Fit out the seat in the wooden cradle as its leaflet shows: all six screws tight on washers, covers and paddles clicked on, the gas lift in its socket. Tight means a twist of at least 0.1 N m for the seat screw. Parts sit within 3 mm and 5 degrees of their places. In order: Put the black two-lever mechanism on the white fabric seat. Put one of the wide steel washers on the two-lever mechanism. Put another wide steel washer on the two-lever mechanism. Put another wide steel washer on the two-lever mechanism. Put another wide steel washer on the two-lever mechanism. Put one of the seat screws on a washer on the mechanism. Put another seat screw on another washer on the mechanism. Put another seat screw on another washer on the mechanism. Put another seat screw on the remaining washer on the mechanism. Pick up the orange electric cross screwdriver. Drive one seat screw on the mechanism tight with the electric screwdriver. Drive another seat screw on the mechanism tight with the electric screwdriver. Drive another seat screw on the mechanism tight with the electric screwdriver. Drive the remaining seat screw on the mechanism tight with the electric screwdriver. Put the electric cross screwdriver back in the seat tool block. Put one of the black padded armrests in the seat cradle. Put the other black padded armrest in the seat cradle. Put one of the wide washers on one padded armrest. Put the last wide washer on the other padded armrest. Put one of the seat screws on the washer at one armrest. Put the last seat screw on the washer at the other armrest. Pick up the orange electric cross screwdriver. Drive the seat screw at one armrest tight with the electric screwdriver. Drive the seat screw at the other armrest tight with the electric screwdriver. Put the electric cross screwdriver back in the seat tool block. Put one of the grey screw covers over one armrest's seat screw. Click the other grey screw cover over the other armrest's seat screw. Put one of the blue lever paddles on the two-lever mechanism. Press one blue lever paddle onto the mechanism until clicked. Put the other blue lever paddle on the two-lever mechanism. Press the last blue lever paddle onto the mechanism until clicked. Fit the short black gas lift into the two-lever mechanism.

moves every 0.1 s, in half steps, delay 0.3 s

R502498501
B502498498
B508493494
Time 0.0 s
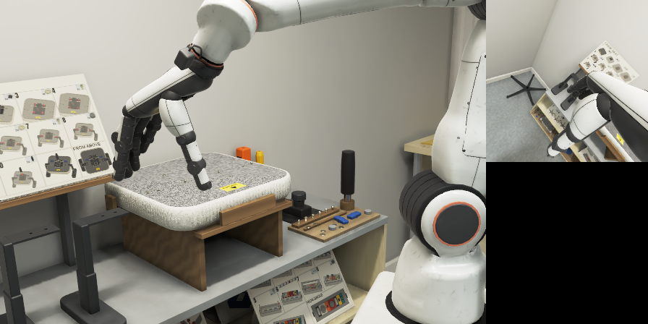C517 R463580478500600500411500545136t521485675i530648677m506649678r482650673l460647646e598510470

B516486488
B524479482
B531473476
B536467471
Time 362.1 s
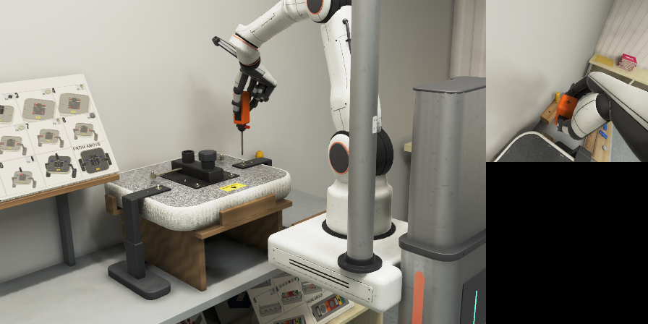C517 R498592713467591525558498581035t521538676i533594678m509595678r486560580l469559572e554511580

R500470397496488499500
R500478407496490499500
R502490425497490500500
R501504457
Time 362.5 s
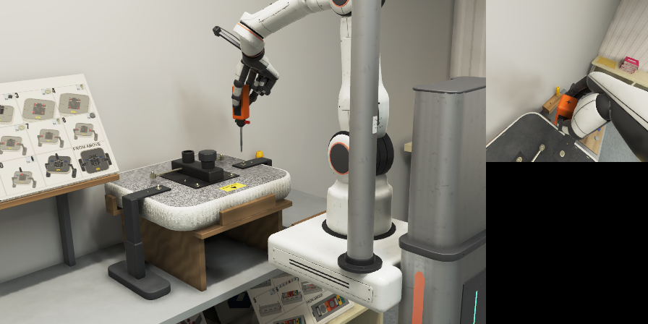C517 R498584690465591523551498586035t521538676i533594678m509595678r486560580l469559572e564508562

R501512481
R499510494
hold
hold
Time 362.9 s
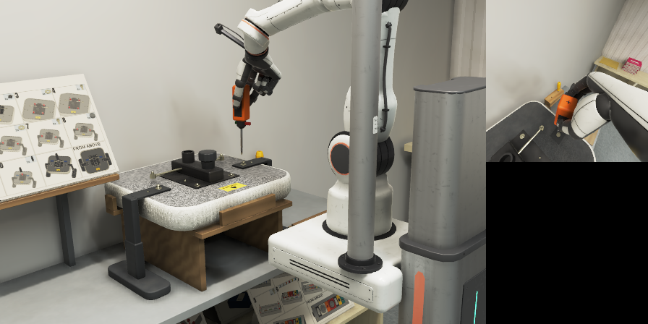C517 R498584679464591521548498588035t521538676i533594678m509595678r486560580l469559572e570509554

hold
R502502501498500499500
R502506501498500496500
R502506501
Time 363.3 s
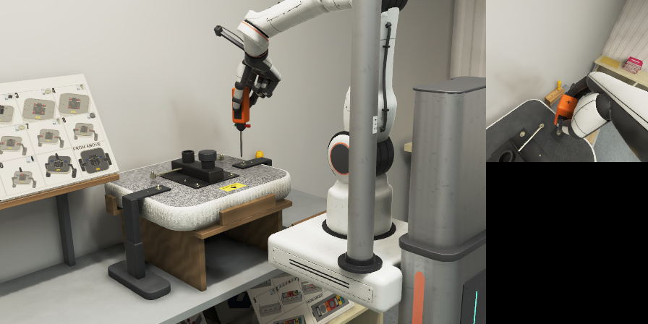C517 R498585679464591520547499588035t521538676i533594678m509595678r486560580l469559572e570509554

R503506500
hold
hold
hold
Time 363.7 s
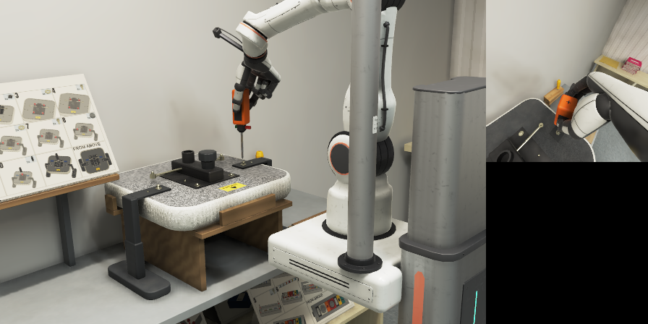C517 R498587679466592519547499588035t521538676i533594678m509595678r486560580l469559572e569508555

hold
R503502500
R503506500
R503508500
R503506500
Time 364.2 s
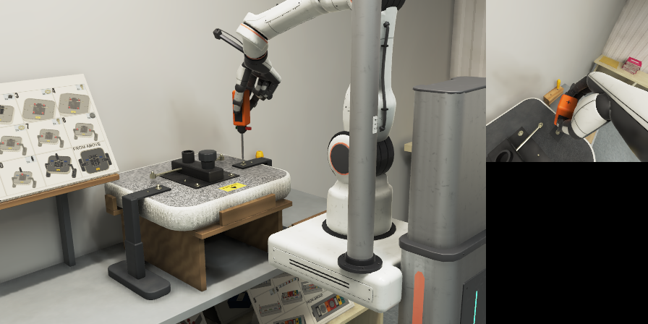C517 R498587679466592519547499588035t521538676i533594678m509595678r486560580l469559572e569508555

hold
R503500500498500499500
hold
hold
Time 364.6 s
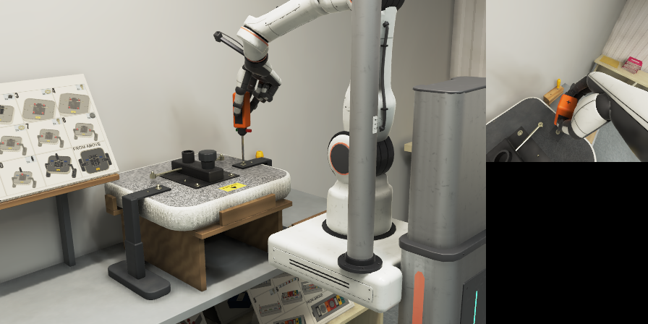C517 R498589679466592519547499588035t521538676i533594678m509595678r486560580l469559572e569508556

R501504498
R500506500
R500510500
R501512498
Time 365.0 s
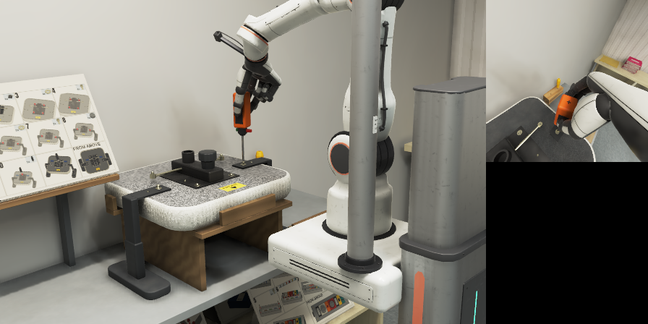C517 R498589679466592519547500588035t521538676i533594678m509595678r486560580l469559572e569508556

R501514498
R501514498
hold
R501514498
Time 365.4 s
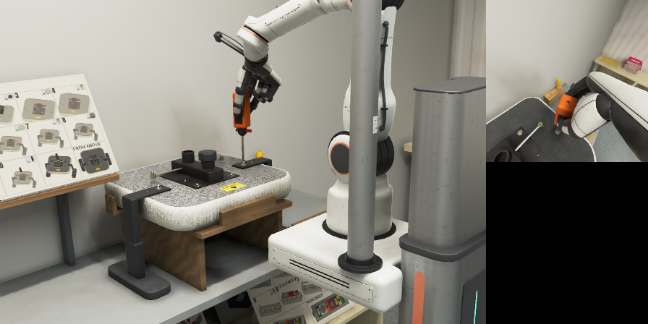C517 R498589679466592519547499588035t522538676i534594678m509594677r486560580l469559572e569508556

hold
hold
R500514500
hold
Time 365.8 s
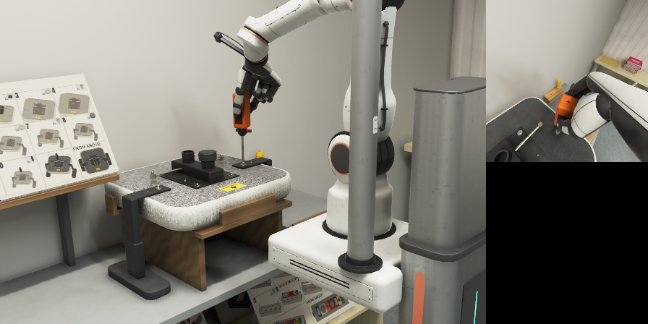C517 R498590679466592519547499588035t522538676i534594678m509594677r486560580l469559572e569508556

R501514498
hold
hold
hold
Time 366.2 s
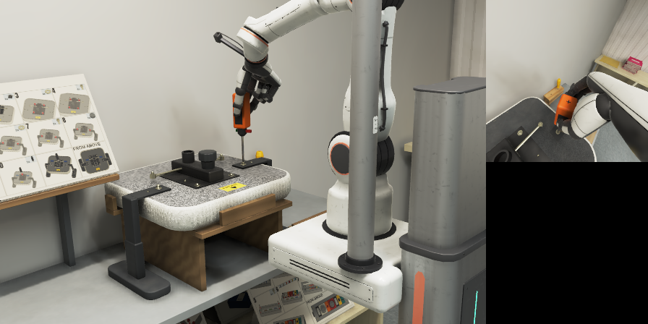C517 R498590680466592519547499588035t522538676i534594678m509594677r486560580l469559572e569508556

R500514500
hold
hold
R501514498
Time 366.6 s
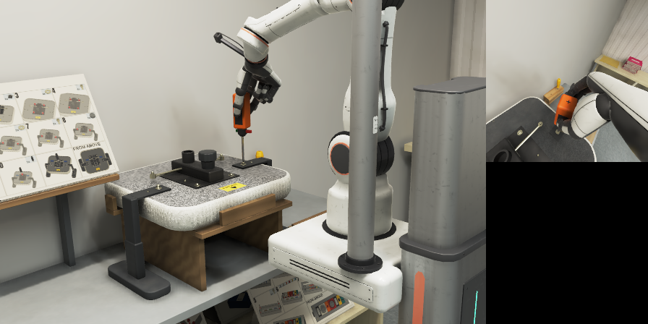C517 R498590679466592519547499588035t522538676i534594678m509594677r486560580l469559572e569508556

hold
hold
hold
hold
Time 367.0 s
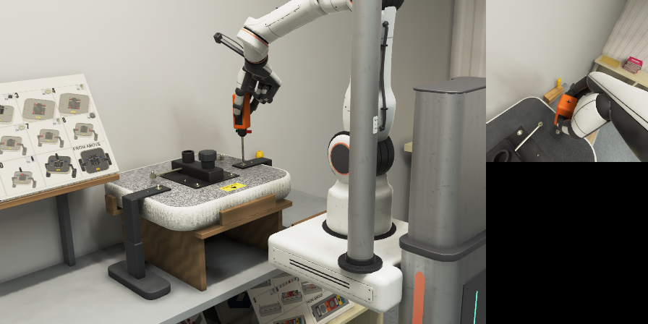C517 R498590680466592519547499588035t522538676i534594678m509594677r486560580l469559572e569508556

R501514498
hold
hold
hold
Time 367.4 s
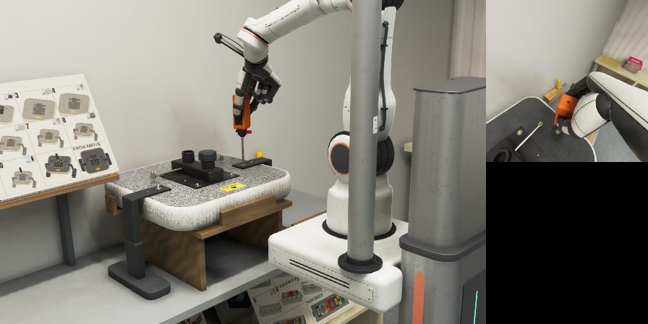C517 R498590679466592519547499588035t522538676i534594678m509594677r486560580l469559572e569508556

R500506500
R500500500
hold
R501500498
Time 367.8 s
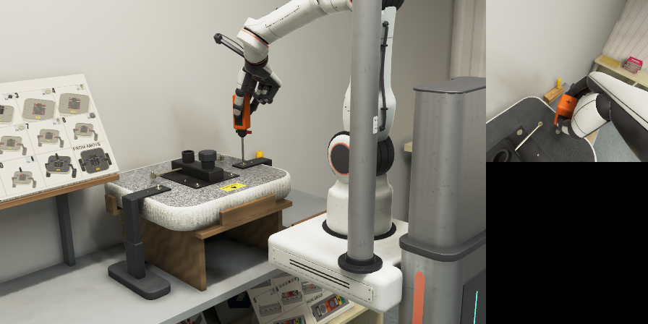C517 R498590679466592519547499588035t522538676i534594678m509595677r486560580l469559572e569508556

hold
hold
hold
hold
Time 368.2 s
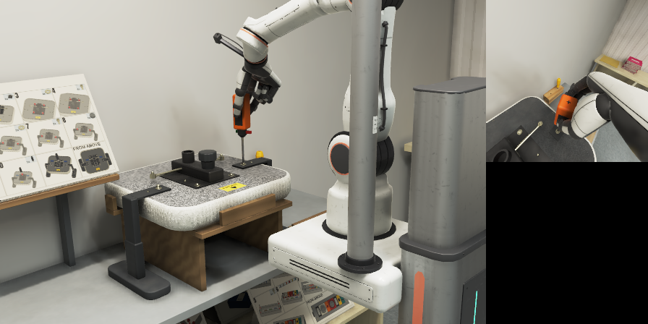C517 R498590679466592519547500588035t522538676i534594678m509595677r486560580l469559572e569508556

hold
hold
R502502501
hold
R501502498
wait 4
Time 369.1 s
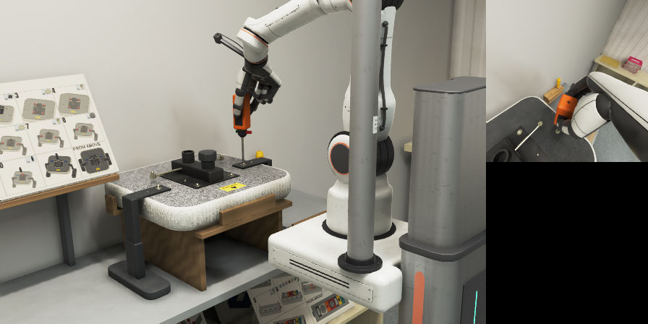C517 R498590679466592519547500588035t522538676i534594678m509595677r486560580l469559572e569508556

hold
hold
R500504500500502500500
hold
R501502498
R503502500
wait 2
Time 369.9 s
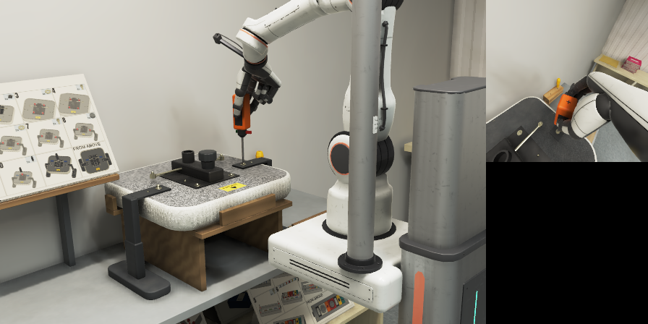C517 R498591679466592519548499588035t522538676i534594678m509595677r486560580l469559572e569508556

hold
hold
hold
R500502500
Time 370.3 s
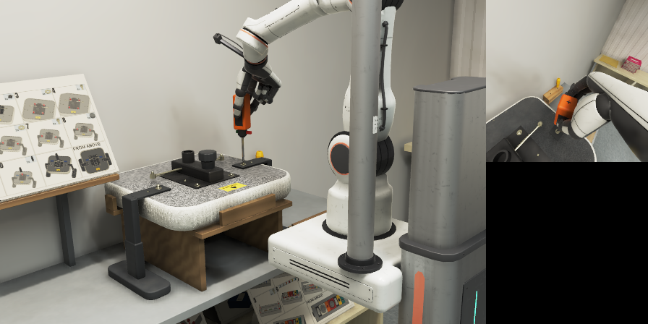C517 R498591679466592519548499588035t522538676i533594678m509595677r486560580l469559572e569508556

hold
hold
hold
hold
hold
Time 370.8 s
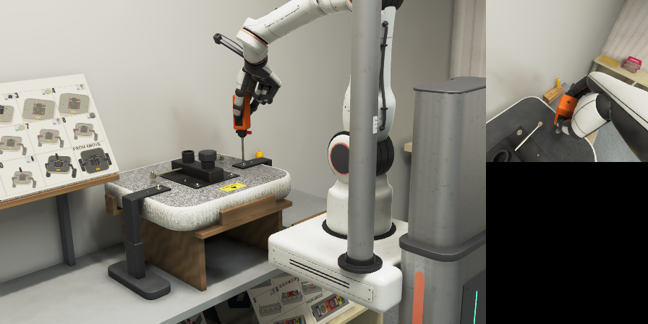C517 R498591679466592519548499588035t522538676i533594678m509595677r486560580l469559572e568508556

R503502500500502500500
R503502500
R500498500500500500500
hold
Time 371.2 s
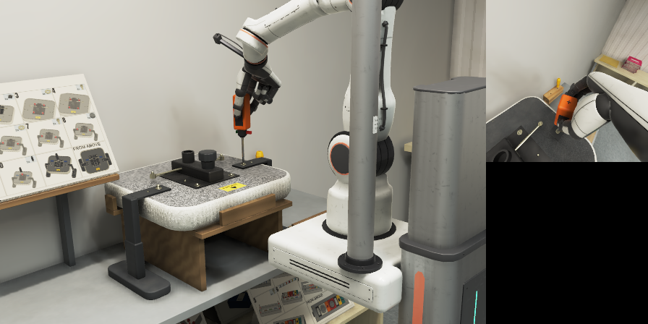C517 R498591679466592519548500588035t520538676i534594678m509595678r486560580l469559572e569508556

Rt510538487i497480493m498477491r500501499
hold
Rt513538487
hold
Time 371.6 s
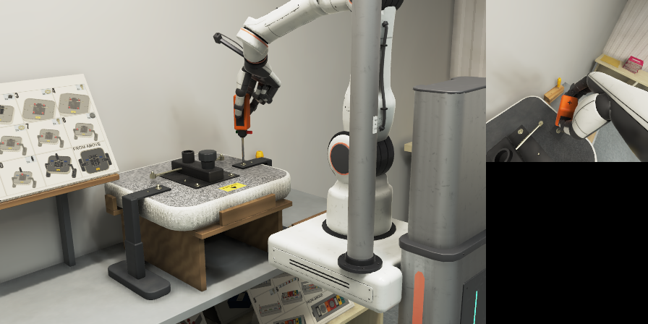C517 R498590679466592518547500588035t516539676i534593678m510597678r486560580l469559572e569508556

hold
hold
R501498498500510500500
R501498498500520500500
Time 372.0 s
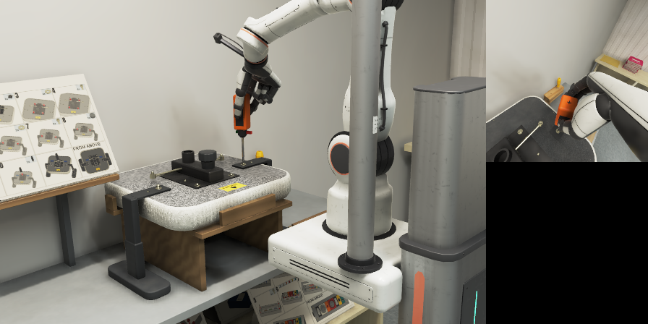C517 R498591679466592518547500588035t519538676i534594678m509596678r486561579l469559572e569508556

R501498498500522500500
R501498498500522500500
hold
hold
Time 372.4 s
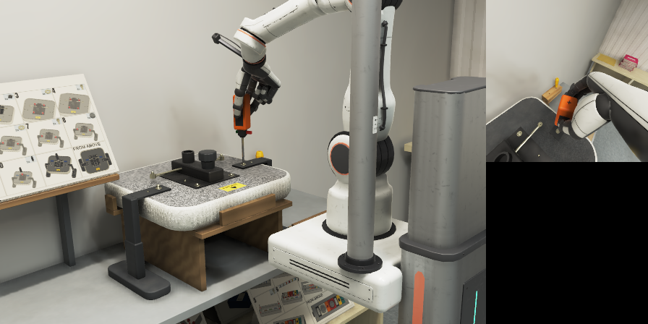C517 R498591679468592521554500584035t519538676i534594678m509596678r486561579l469559572e568508558

R503498500500504500500t512539487
hold
hold
R502498501500490500500
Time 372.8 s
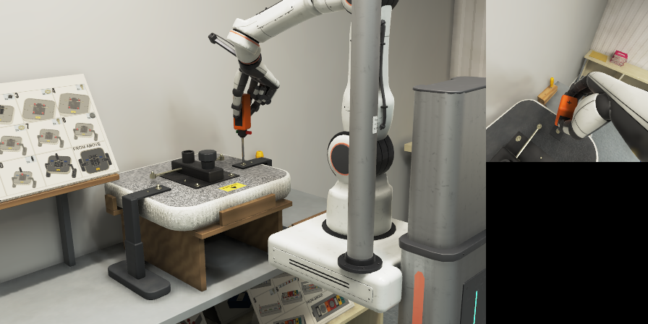C517 R498590679469592523560500580035t518538676i534594678m509596678r486561579l469559572e567508559

R502498501500478500500
R503498502502474501500
R503498502502476501500
R503494500500486500500i497479493m499482492
R501488498500496500500
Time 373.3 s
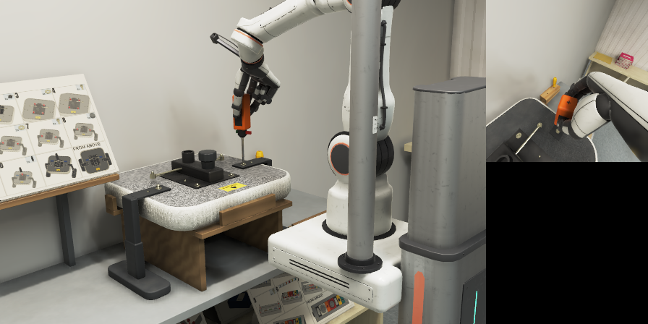C517 R498591679467592520552500585035t522538676i533594678m509595678r486561579l469559572e568508557

R500480497
R496472495t503541485m500484493
R483460483
R466450471
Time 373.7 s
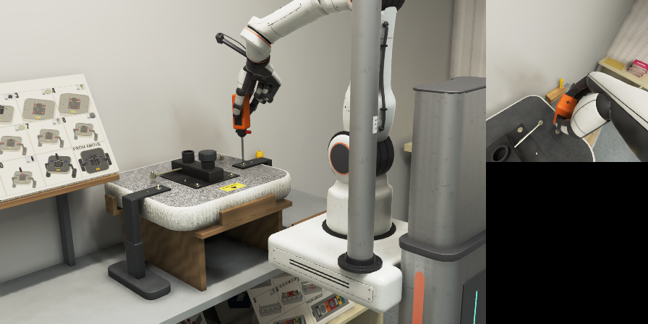C517 R498590680465592517542499591035t526537677i533594678m508592677r486561579l469559572e569508555

R448444456500502500500t502541486
R435444444
R426448435500502500500
R424454434
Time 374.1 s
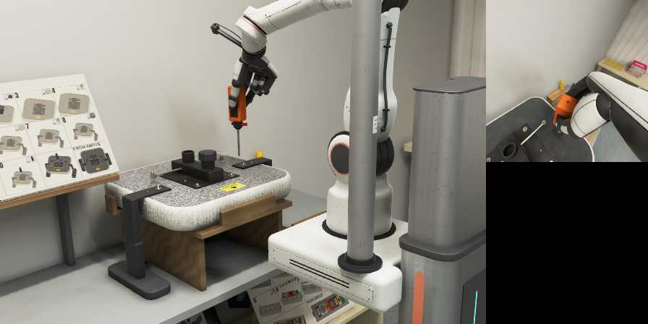C517 R493581675465592517543499590035t525537677i533594678m508592677r486561579l469559572e571509554

R422464434499500502500
R419474430499500502500t501541486
R418490429497500500500
R418502429497500500500
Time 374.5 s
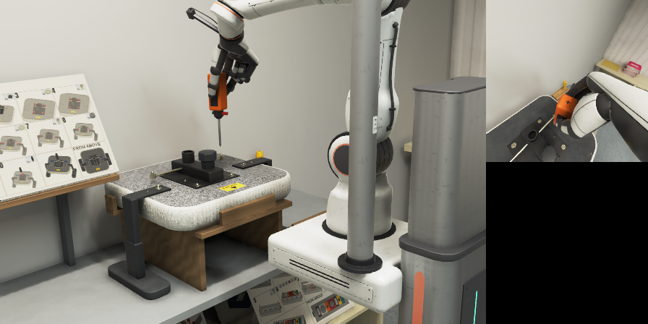C517 R479571663466592519545498589035t525537677i533594678m508593677r486561579l469559572e572509556

R419516428497500500500
R422526430499502502500
R426538432
R429546437
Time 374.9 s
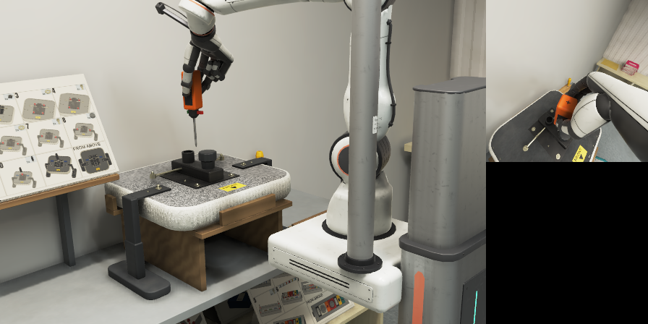C517 R460569645467592520546498589035t523537677i533594678m508593677r486561579l469559572e564508562

R441548445497500500500
R454548458
R474540474499500502500
R494526491
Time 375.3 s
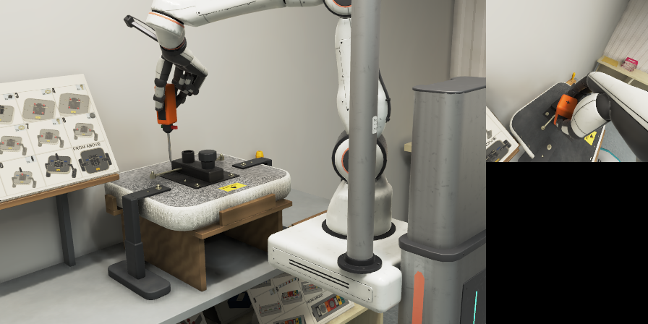C517 R444578631467592521548498588035t523537677i533594678m509593677r486561579l469559572e552509564

R503510500t502540486i499480494
hold
hold
hold
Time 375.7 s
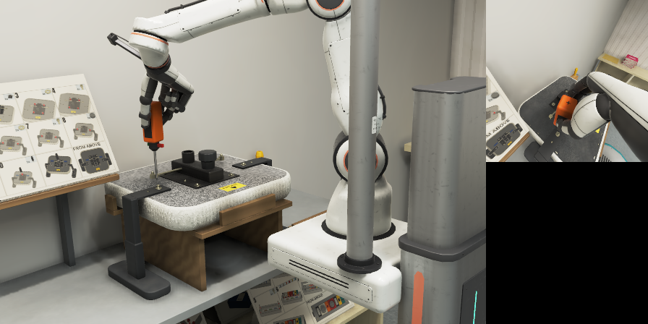C517 R438586626467592521549498587035t523537677i533594678m509593677r486561579l469559572e548510565

hold
R504498501
hold
hold
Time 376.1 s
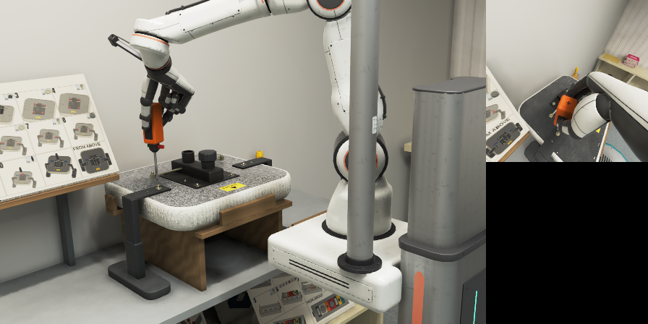C517 R438586626466592520548498588035t521537677i534594678m509594677r486561579l469559572e548510565

R504496501
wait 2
R505500496
R507504493
R506502495
R504498498
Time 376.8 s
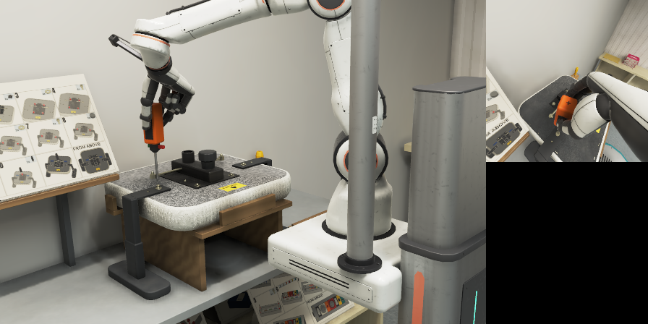C517 R438586626466592520548498588035t521537677i534594678m509594677r486561579l469559572e548510565

hold
hold
R503500500
R503506500
R503508500
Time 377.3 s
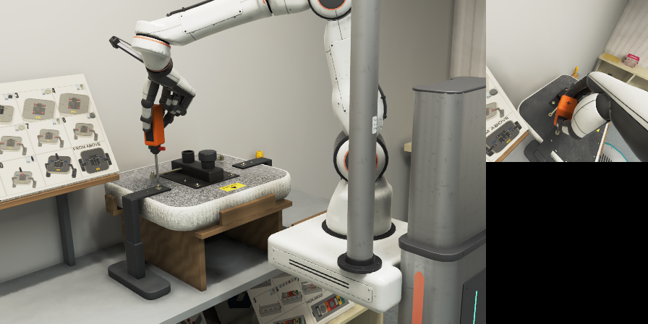C517 R439587625466592520548498588035t521537677i534593678m509594677r486561579l469559572e548510565

R503506500
hold
hold
hold
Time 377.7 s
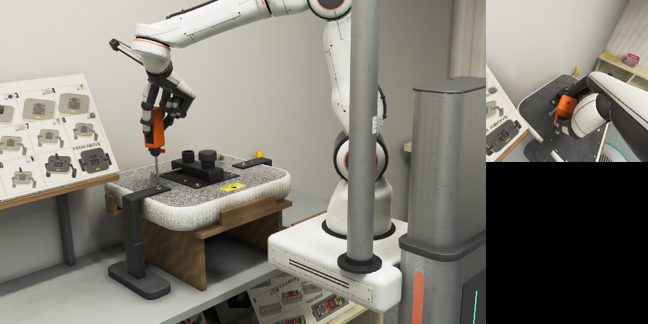C517 R439589625466592520548498588035t521537677i534594678m509594677r486561579l469559572e548510565

R503504500
R503506500
R503510500
R503512502
R503514502
hold
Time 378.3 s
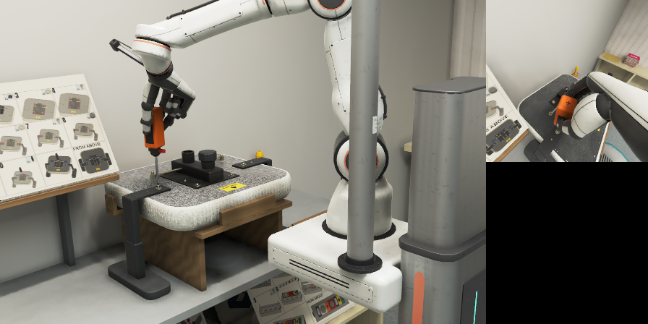C517 R439589625466592520548498588035t522537677i534593678m509594677r486561579l469559572e548510565

R503514500
hold
hold
hold
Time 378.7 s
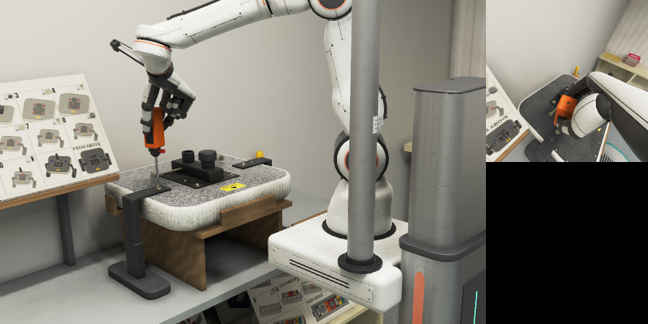C517 R439589625466592520548498588035t522537677i534594678m509594677r486561579l469559572e548510565

R503514502
hold
R503514500
R503514500
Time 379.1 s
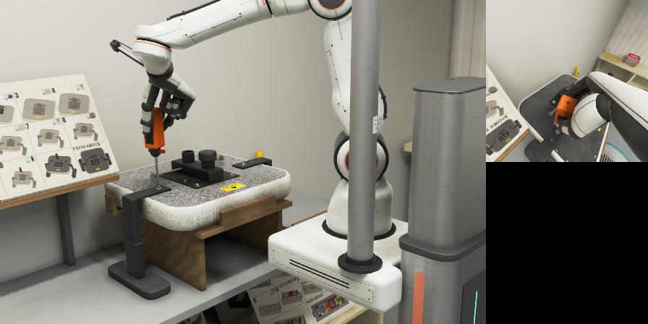C517 R439589625466592520548498588035t522537677i534594678m509594677r486561579l469559572e548510565

hold
hold
hold
Ri497480494m499483494
